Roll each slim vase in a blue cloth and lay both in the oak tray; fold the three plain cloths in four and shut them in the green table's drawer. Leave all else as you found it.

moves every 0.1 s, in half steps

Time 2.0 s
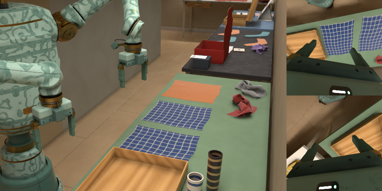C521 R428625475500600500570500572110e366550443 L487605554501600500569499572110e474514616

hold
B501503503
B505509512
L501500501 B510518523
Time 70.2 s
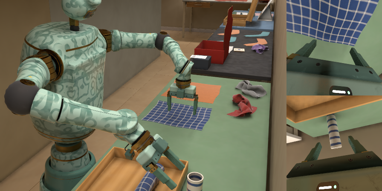C521 R523638446571565473536500593088e417576449 L542656594500600500593500464110e521587661

hold
hold
R511510494500500500495
R524520490500500500489
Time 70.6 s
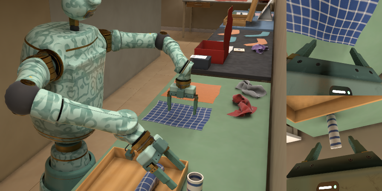C521 R524639446571565473535500593083e418577449 L542656594500600500593500464110e521587661

R532530487
R537534486500500500495
R538534484
R537532486500500500494
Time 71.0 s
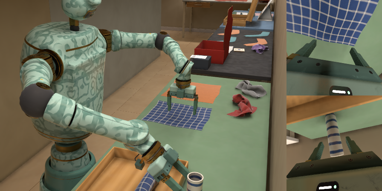C521 R532646443571565473536500593072e427580451 L542656594500600500593500464110e521587661

R532528487
R524522490
R513510496499500499500
R504502499
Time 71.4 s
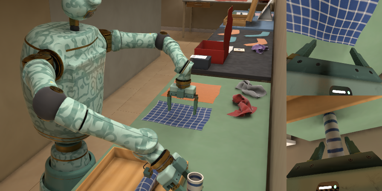C521 R537651441571565473535500594066e433583453 L542656594500600500593500464110e521587661

hold
hold
R497498500500500500460
R497498500500500500460
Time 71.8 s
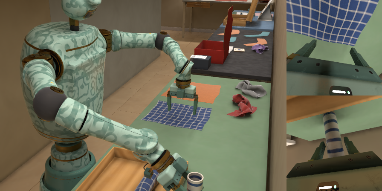C521 R537651441572564473535500593046e433583453 L542656594500600500593500464110e521587661

R499498501500500500460
R499498501500500500490
R499498501500500500490
R500498500500500500490
hold
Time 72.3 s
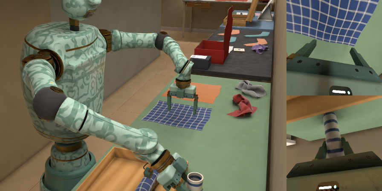C521 R537651441571565473535500593044e433583453 L542656594500600500593500464110e521587661

hold
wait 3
R499472501503500500500
R500442503504502501500
R499420504504504501500
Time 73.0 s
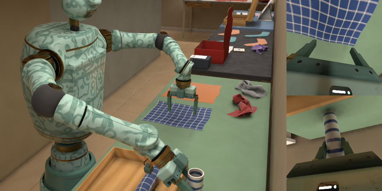C521 R537645441571565474536499593044e432579453 L542656594500600500593500464110e521587661

R499418504506506503500
R500432506507506504500
R501454510508508503500
R497472517510510504500e501490501
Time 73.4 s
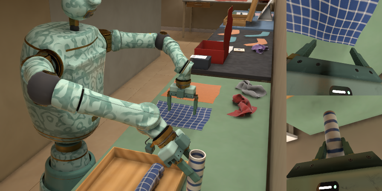C521 R537632443568568474540495591044e431571453 L542656594500600500593500464110e521587661

R494482525514510506500e504496501
R492488540516512507500
R489488551520516508500
R486490559521518510500
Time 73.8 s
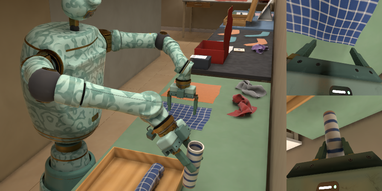C521 R536629450562575476549487586044e432569454 L542656594500600500593500464110e521587661

R485492567524518510500
R483494574525518511500
R482494578527520513500
R480494579527522513500
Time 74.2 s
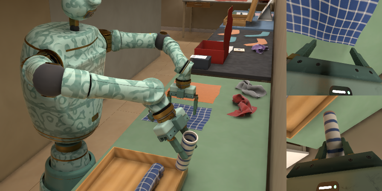C521 R532628466552584483562476575044e435566456 L542656594500600500593500464110e521587661

R480496582527522513500
R479496581528520511500
R479498578528520511500
R479498575527520513500
